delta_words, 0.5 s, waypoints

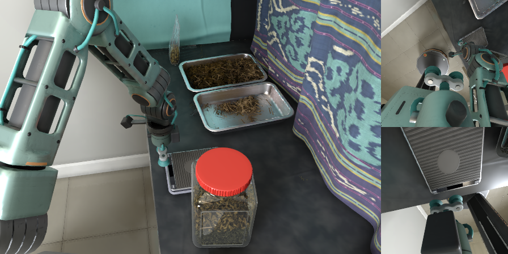R -86 725 649, 0 100 1, 16 1 -99, 40. L -198 400 680, 0 100 0, 81 0 -58, 40. Camera 777, -1 69 73, 100 1 0

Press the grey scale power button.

R right 4 down 22 away 2 L right 0
